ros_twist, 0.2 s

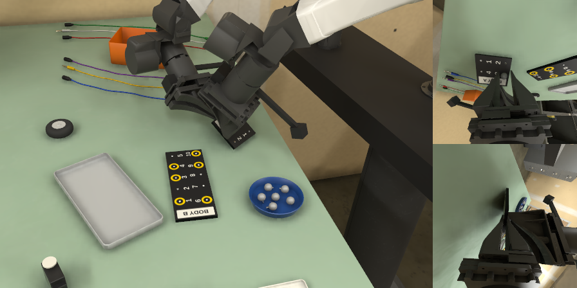R 451 -71 36, -15 85 -51, -25 47 85, 5. L 456 -29 34, 25 -47 -85, 77 62 -12, 24. Camera 776 644 563, -32 -73 -60, -93 38 3

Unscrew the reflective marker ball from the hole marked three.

right_twist: {linear: {x: 0.000, y: 0.000, z: 0.000}, angular: {x: 0.00, y: 0.00, z: 0.00}}
right_gripper: {position: 0.000}
left_twist: {linear: {x: 0.006, y: -0.002, z: 0.016}, angular: {x: 0.50, y: -1.01, z: -1.75}}
left_gripper: {position: 0.024}
